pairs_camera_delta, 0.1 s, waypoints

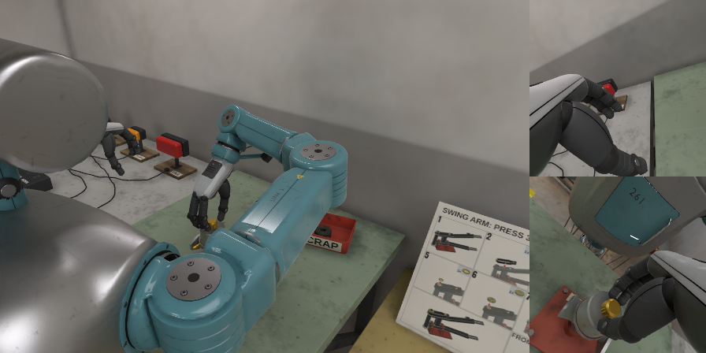R -115 98 841, -2 88 47, -64 35 -68, 30, tips 15 24 124, 22 69 125, 4 69 125. L -350 -42 963, 29 77 57, -17 62 -76, 70, tips 16 -4 124, 22 -89 125, 4 -89 125. Base. Camera 1460, 1 -88 -47

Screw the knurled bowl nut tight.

R: position x=+0 y=+0 z=+1 rotation rx=+0.0 ry=-12.5 rz=-7.6 grip=+1 thumb thumb_x=+0 thumb_y=+0 thumb_z=+0 index index_x=+0 index_y=-1 index_z=+0 middle middle_x=+0 middle_y=-1 middle_z=+0 | L: position x=+0 y=+0 z=+0 rotation rx=-0.1 ry=+0.4 rz=+0.1 thumb thumb_x=+0 thumb_y=+1 thumb_z=+0 index index_x=+0 index_y=+0 index_z=+0 middle middle_x=+0 middle_y=+0 middle_z=+0 | base forward=+0 left=+0 turn_left=+0.0
